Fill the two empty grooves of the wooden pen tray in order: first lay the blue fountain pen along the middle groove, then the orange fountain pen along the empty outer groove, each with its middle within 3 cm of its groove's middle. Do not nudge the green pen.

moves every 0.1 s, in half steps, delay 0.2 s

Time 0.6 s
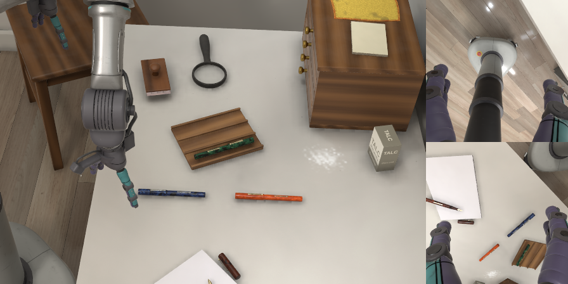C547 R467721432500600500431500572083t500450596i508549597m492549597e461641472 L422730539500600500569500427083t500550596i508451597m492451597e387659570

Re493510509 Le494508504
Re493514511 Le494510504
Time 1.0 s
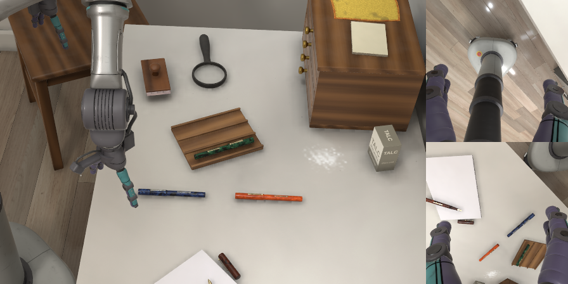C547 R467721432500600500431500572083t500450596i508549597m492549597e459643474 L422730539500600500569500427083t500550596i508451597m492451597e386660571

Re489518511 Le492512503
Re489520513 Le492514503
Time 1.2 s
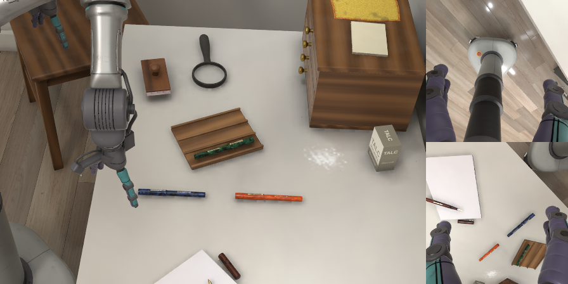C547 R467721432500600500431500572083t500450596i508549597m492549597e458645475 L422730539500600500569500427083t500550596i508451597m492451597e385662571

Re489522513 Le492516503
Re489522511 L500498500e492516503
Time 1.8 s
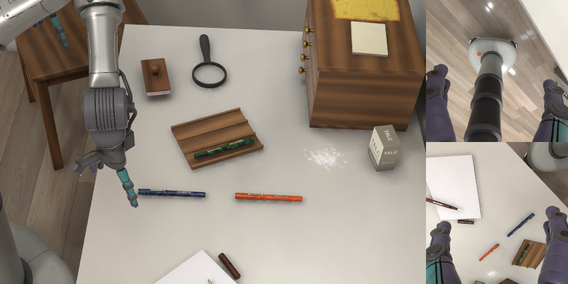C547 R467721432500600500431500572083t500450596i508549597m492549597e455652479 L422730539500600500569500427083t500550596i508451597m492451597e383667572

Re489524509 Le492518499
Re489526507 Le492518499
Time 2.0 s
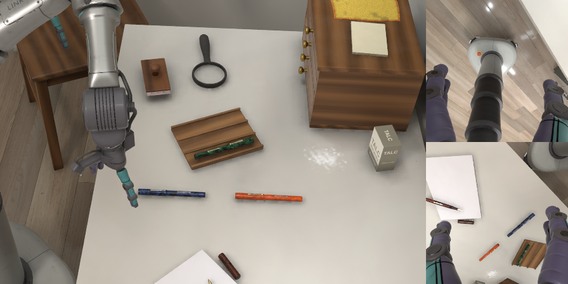C547 R467721432500600500431500572083t500450596i508549597m492549597e453655480 L422730539500600500569500428083t500550596i508451597m492451597e382669572

Re489526507 Le492520499
Re488526505 Le492520499
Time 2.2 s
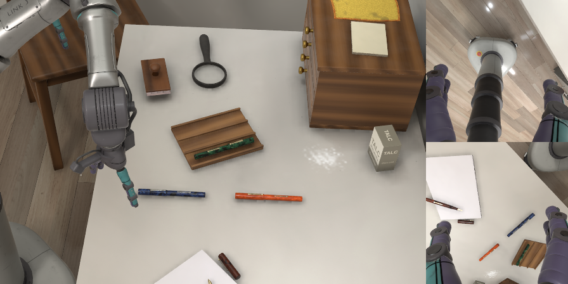C547 R467721432500600500431500572083t500450596i508549597m492549597e452657481 L422730539500600500569500427083t500550596i508451597m492451597e381671572

Re488526505 Le492522499
Re488526505 Le492522499
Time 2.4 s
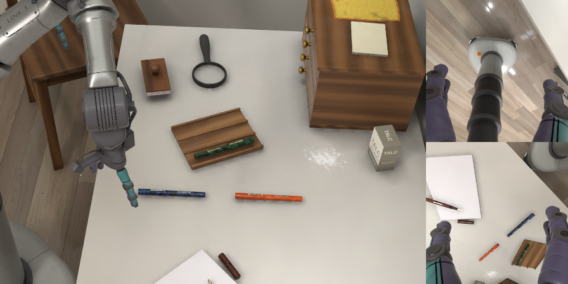C547 R467721432500600500431500572083t500450596i508549597m492549597e451660482 L422730539500600500569500428083t500550596i508451597m492451597e380673572

Re488528503 Le492522497
Re488530503 Le492522497
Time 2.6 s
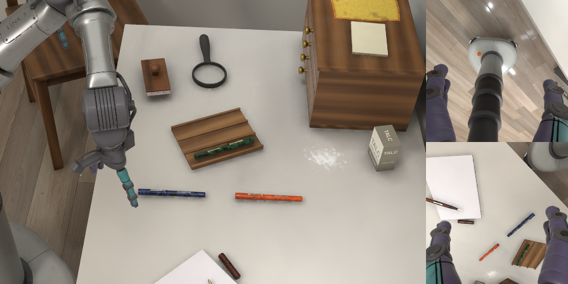C547 R467721432500600500431500572083t500450596i508549597m492549597e450663482 L422730539500600500569500427083t500550596i508451597m492451597e379675572

Re490530503 Le492524497
Re490528501 Le494524494
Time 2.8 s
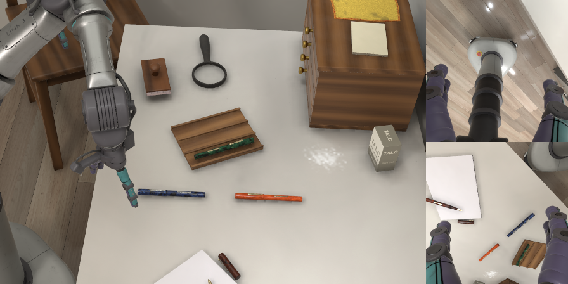C547 R467721432500600500431500572083t500450596i508549597m492549597e448666483 L422730539500600500569500428083t500550596i508451597m492451597e378678571

R500500500e490528499 Le494524494
Re490528499 Le494524494
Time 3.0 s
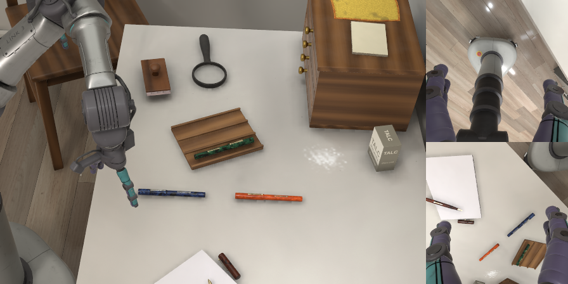C547 R467721432500600500431500572083t500450596i508549597m492549597e447670483 L422730539500600500569500427083t500550596i508451597m492451597e377681571

Re492524499 Le496520494
R500500500e494520498 Le496516496
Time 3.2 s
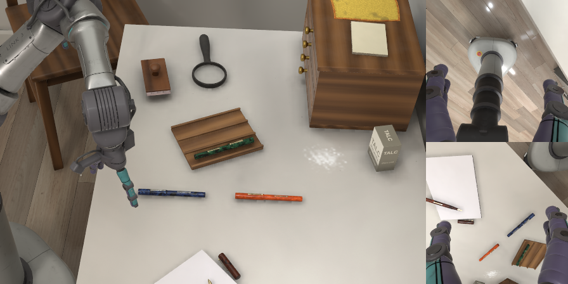C547 R467721432500600500431500572083t500450596i508549597m492549597e446673483 L422730539500600500569500427083t500550596i508451597m492451597e377683570

Re496516498 Le498514496
Re496514498 L500502500e498512496
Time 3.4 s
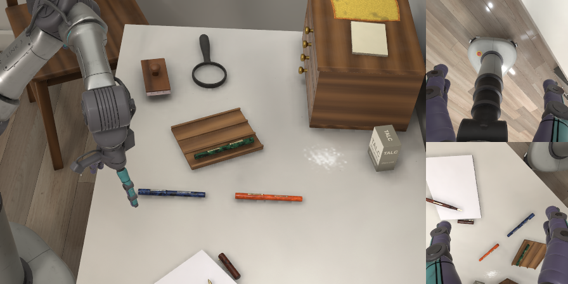C547 R467721432500600500431500572083t500450596i508549597m492549597e445676483 L422730539500600500569500428083t500550596i508451597m492451597e376686570

Le498510496
R500502500
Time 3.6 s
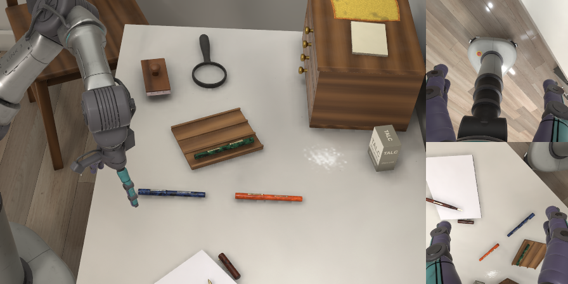C547 R467721432500600500431500572083t500450596i508549597m492549597e444678482 L422730539500600500569500427083t500550596i508451597m492451597e376688569

hold
hold
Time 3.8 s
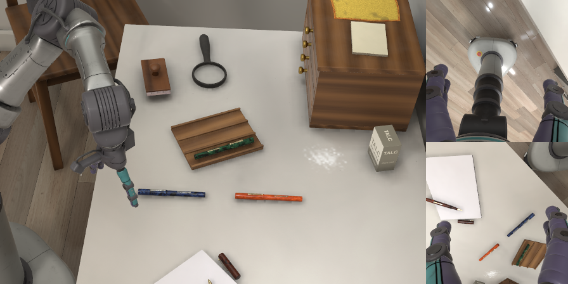C547 R467721432500600500431500572083t500450596i508549597m492549597e444679482 L422730539500600500569500428083t500550596i508451597m492451597e375688569

hold
hold
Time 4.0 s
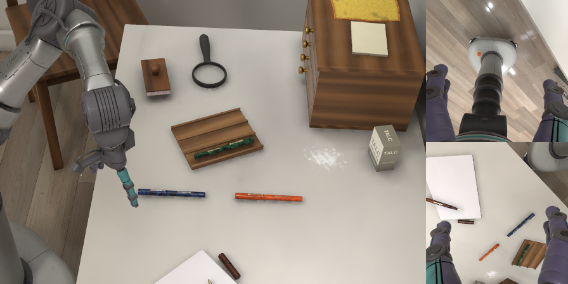C547 R467721432500600500431500572083t500450596i508549597m492549597e444679482 L422730539500600500569500427083t500550596i508451597m492451597e375688569

R500518504500506500500t500503500i500497500m500497500
R503536512500512500500t500506500i500494500m500494500
R512552529500520500500t500509500i500491500m500491500
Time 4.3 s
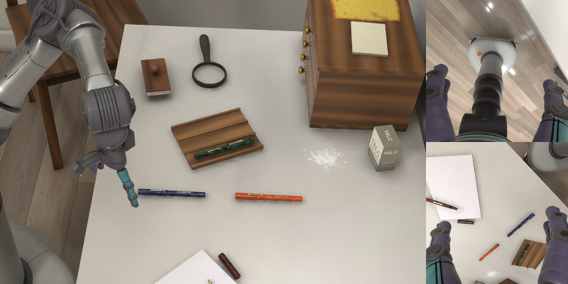C547 R467721432500600500431500572083t500450596i508549597m492549597e444679482 L422730539500600500569500427083t500550596i508451597m492451597e375688569

R520564549500528498500t500511500i500490500m500490500
R523568560500532498500t500510500i500489500m500489500
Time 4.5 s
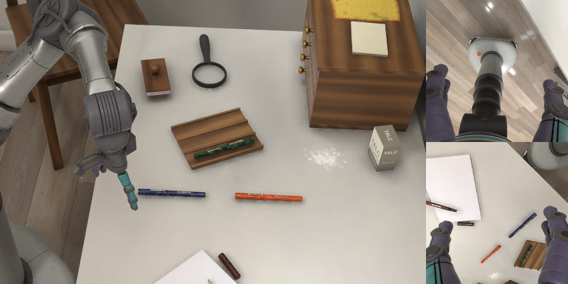C547 R467725433500600500434500576081t500453596i508546597m492546597e445681484 L422730539500600500569500427083t500550596i508451597m492451597e375688569

R525568566500532498500t500508500i500489500m500489500
R528566570502530498500t500505500i500489500m500489500
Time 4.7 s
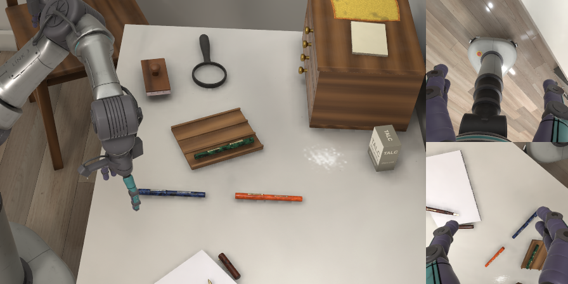C547 R469732438501600500443500582069t500459596i508540597m492540597e446685489 L422730539500600500569500427083t500550596i508451597m492451597e375688569

R528564572502530498500t500505500i500489500m500489500
R528564572500532498500t500505500i500489500m500489500
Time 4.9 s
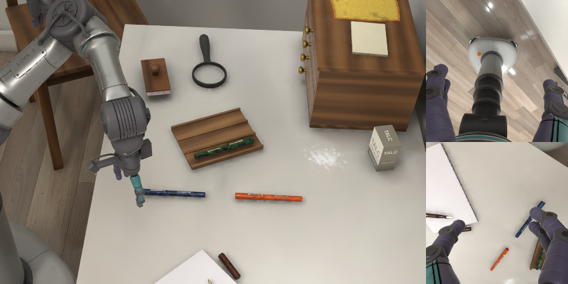C547 R472740445501600500453501588057t500465596i508533597m492533597e447690495 L422730539500600500569500427083t500550596i508451597m492451597e375688569

R528566570500532498500t500507500i500493500m500493500
R527566568502530498500t500508500i500495500m500495500
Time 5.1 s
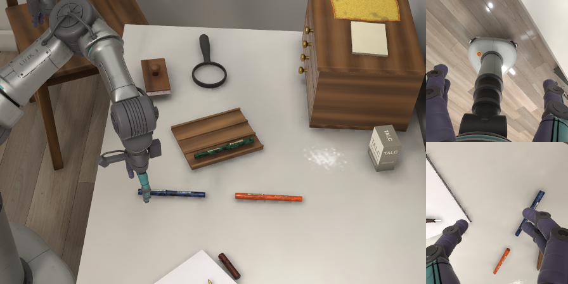C547 R475747454502600500464501593048t500467597i508527597m492527597e446696500 L422730539500600500569500427083t500550596i508451597m492451597e375688569

R527568566502530498500t500508499i500496499m500496499
R523572558502530500500t500505499
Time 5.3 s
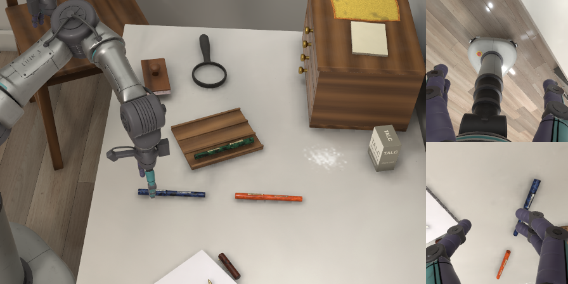C547 R478755462502600500476501597039t500471597i508521597m492521597e444701505 L422730539500600500569500427083t500550596i508451597m492451597e375688569

R518570549502528500500t500505500i500498500m500498500
R512558529502518498500t500505499i500496499m500496499
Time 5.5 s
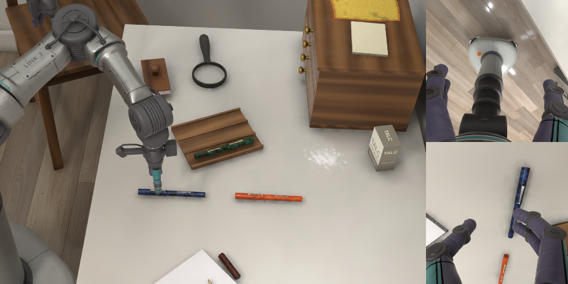C547 R481762469503600500487501599032t500476596i508519597m492519597e443707509 L422730539500600500569500427083t500550596i508451597m492451597e375688569

R505542514500508498500t500514496i500489497m500489497
R502522504t500502500i500501500m500501500
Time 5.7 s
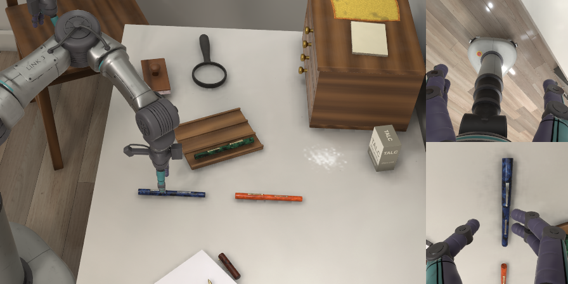C547 R483771475503600500498500600028t500478596i508518597m492518597e442712510 L422730539500600500569500427083t500550596i508451597m492451597e375688569

Rt500498501i500503501m500503501
hold
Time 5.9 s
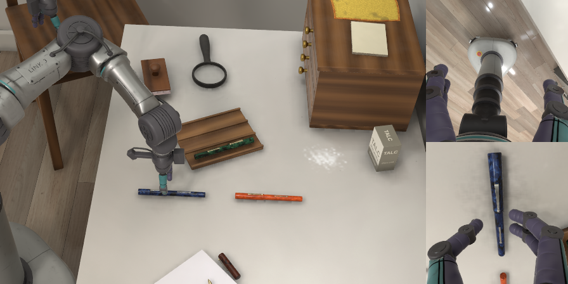C547 R484776477504600500502500600020t500483595i508514596m492514596e442714511 L422730539500600500569500427083t500550596i508451597m492451597e375688569

hold
hold
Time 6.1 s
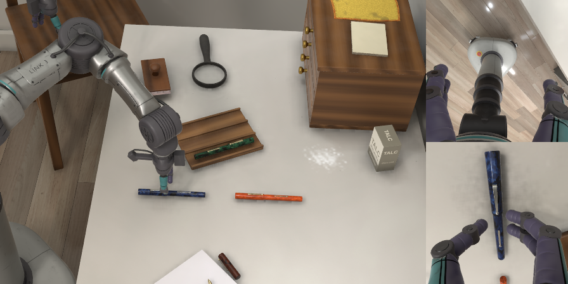C547 R484776477504600500502500600019t500484595i508515596m492515596e443715511 L422730539500600500569500427083t500550596i508451597m492451597e375688569

hold
R498502500
R498506500e498512502
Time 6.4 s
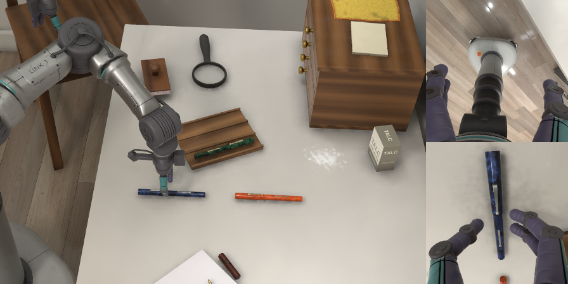C547 R484776477504600500502500600024t500482596i508517597m492517597e443715511 L422730539500600500569500427083t500550596i508451597m492451597e375688569

R500510500
R500510502
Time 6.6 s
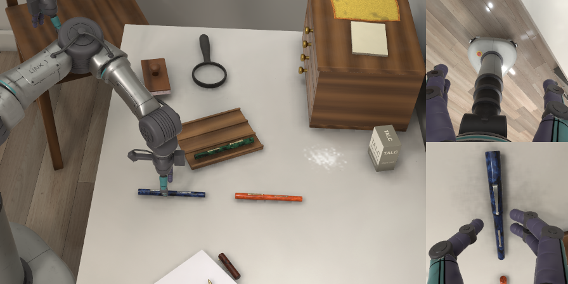C547 R484777477504600500502500600024t500482596i508517597m492517597e443715511 L422730539500600500569500427083t500550596i508451597m492451597e375688569

R500510502
R500510500
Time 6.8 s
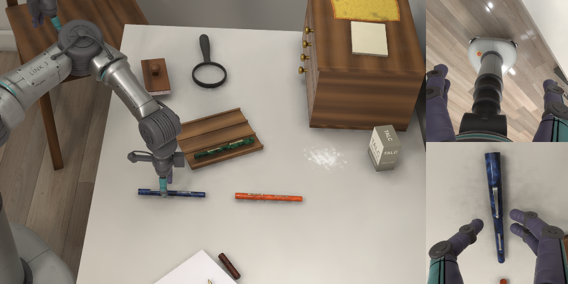C547 R484778477504600500501500600024t500482596i508517597m492517597e442717511 L422730539500600500569500428083t500550596i508451597m492451597e375689569

R500510498
R498512500
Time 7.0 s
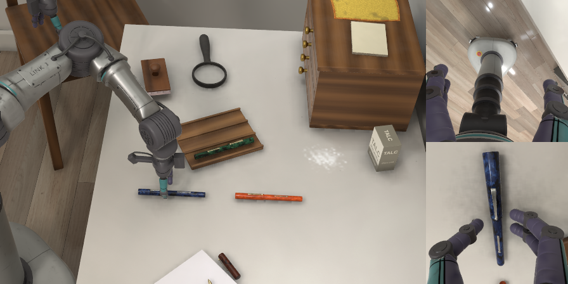C547 R484779477504600500502500600024t500482596i508517597m492517597e442717511 L422730539500600500569500427083t500550596i508451597m492451597e375689569

R498512500
R500510500
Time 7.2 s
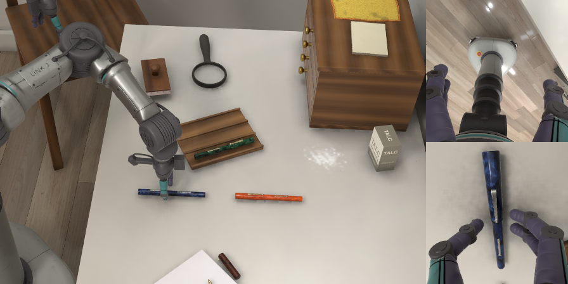C547 R484780477504600500502500600024t500482596i508517597m492517597e443718511 L422730539500600500569500427083t500550596i508451597m492451597e375689569

R500510500
R500512500
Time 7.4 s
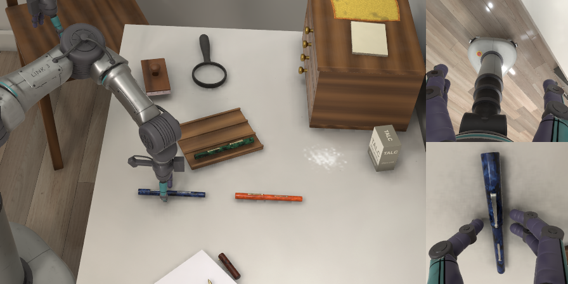C547 R484781477504600500502500600024t500482596i508517597m492517597e443719511 L422730539500600500569500427083t500550596i508451597m492451597e375689569

R500500500i500501501m500501500
hold
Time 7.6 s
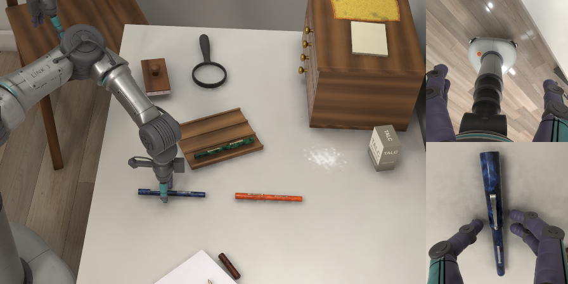C547 R484782477504600500502500600024t500482596i508517596m492517597e443719511 L422730539500600500569500427083t500550596i508451597m492451597e375689569

R500500498
Ri500502501
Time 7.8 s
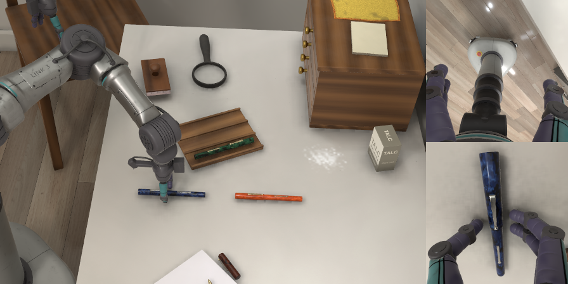C547 R484782477504600500501500600024t500481596i508517596m492517597e443719511 L422730539500600500569500427083t500550596i508451597m492451597e375689569

hold
hold
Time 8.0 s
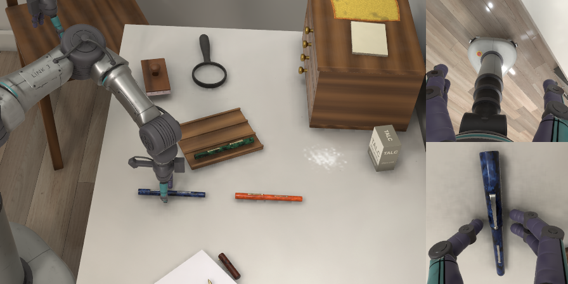C547 R484782477504600500502500600025t500481596i508517597m492518597e443719511 L422730539500600500569500427083t500550596i508451597m492451597e375689569

Rt500503500i500498500m500498500
Rt500505500i500495500m500495500
hold
Rt500505500i500495500m500495500
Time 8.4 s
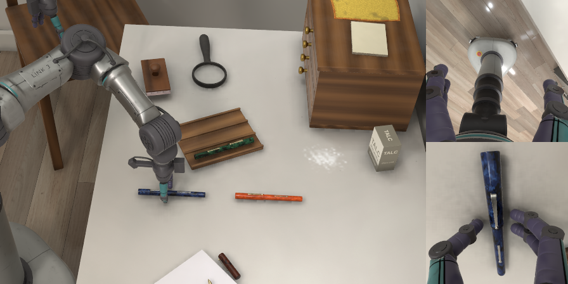C547 R484782477504600500502500600024t500482596i508517597m492517597e443719511 L422730539500600500569500427083t500550596i508451597m492451597e375689569

Rt500505500i500495500m500495500
Rt500505500i500495500m500495500
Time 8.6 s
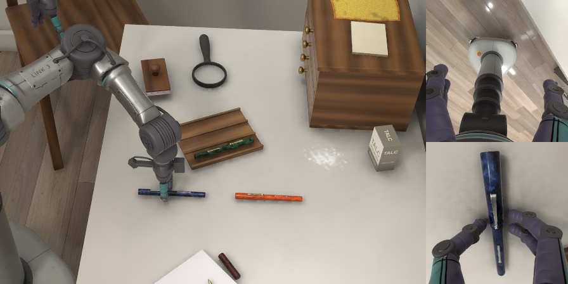C547 R484782477504600500502500600018t500485596i508515597m492514597e443719511 L422730539500600500569500427083t500550596i508451597m492451597e375689569

Rt500505500i500495500m500495500
Rt500499500i500495500m500499500
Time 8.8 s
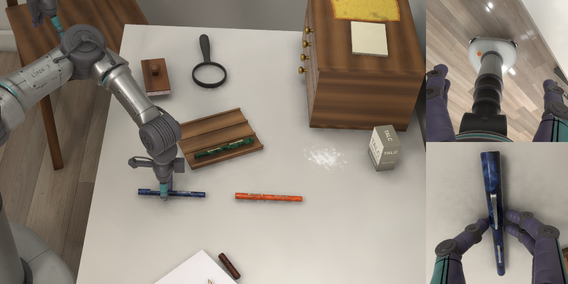C547 R484782477504600500502500600013t500488596i508513597m492512597e443719511 L422730539500600500569500427083t500550596i508451597m492451597e375689569

Rt500504498i500497499m500497499
Rt500509496i500495497m500494497
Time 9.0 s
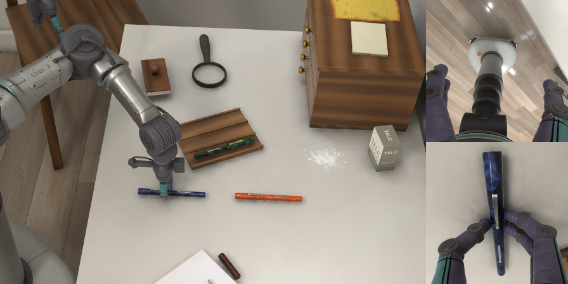C547 R484782477504600500502500600010t500489596i508512597m492510597e443719511 L422730539500600500569500427083t500550596i508451597m492451597e375689569

Rt500513494i500493497m500492496
hold
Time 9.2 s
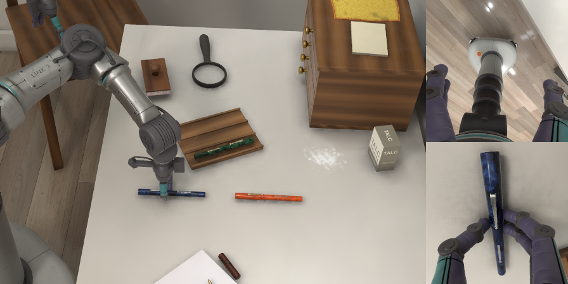C547 R484782477504600500502500600011t500488596i508511597m492510597e443719511 L422730539500600500569500427083t500550596i508451597m492451597e375689569

R500494500t500511495
R500478502i500492497m500492497
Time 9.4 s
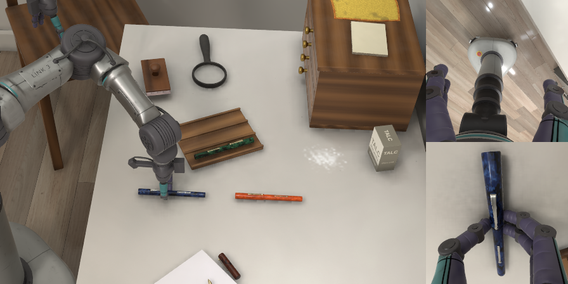C547 R484782477504600500502500600008t500490596i508510596m492509596e443719511 L422730539500600500569500427083t500550596i508451597m492451597e375689569

R507462511500494500500
R521452534500486502500
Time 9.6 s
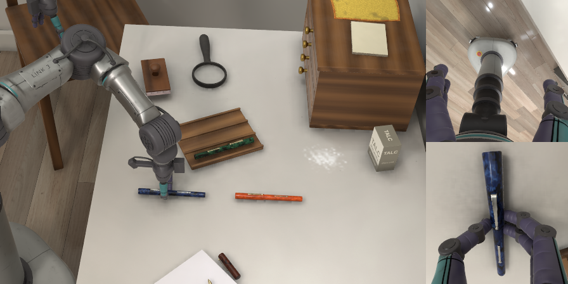C547 R484782477504600500502500600008t500491595i508511596m492510596e443719511 L422730539500600500569500427083t500550596i508451597m492451597e375689569

R537452559500480502500
R546464575500476500500
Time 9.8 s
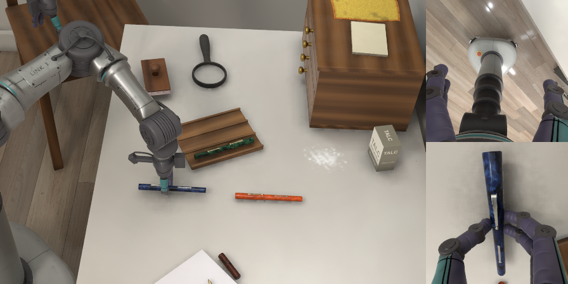C547 R484778478504600500500500600008t500491595i508511596m492510596e442716511 L422730539500600500569500427083t500550596i508451597m492451597e375689569

R551478584500474500500
R553488588500476500500
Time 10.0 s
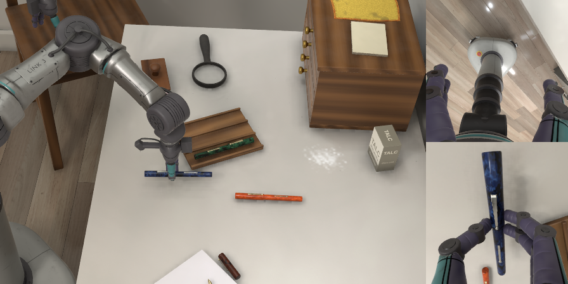C547 R488772484503600500492500600008t500491595i508511596m492510596e441714512 L422730539500600500569500428083t500550596i508451597m492451597e375689569

R553498586502476500500
R551508582502476500500
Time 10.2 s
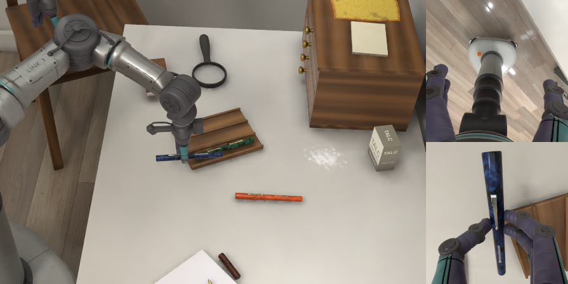C547 R494770494503600500482500598008t500491595i508511596m492510596e441714511 L422730539500600500569500427083t500550596i508451597m492451597e375689569

R544518571500478500500
R528524550500482500500
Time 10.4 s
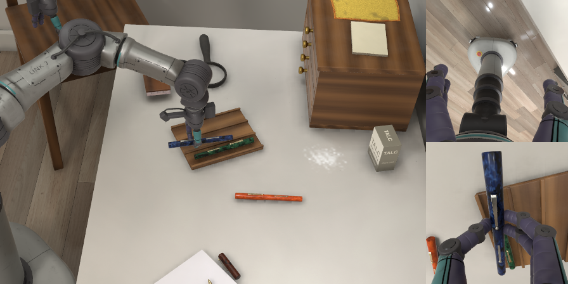C547 R500769503503600501473500596008t500491595i508511596m492510596e444716509 L422730539500600500569500427083t500550596i508451597m492451597e375689569

R514522529502488498500
hold
